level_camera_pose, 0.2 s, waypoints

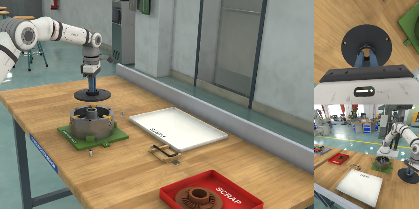R -264 492 1476, 0 100 0, -10 0 -99, 16. Camera 580, 1 35 94, 100 -4 0
R434623619500600500490500401016

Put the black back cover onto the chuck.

R436614606500600500484500401032
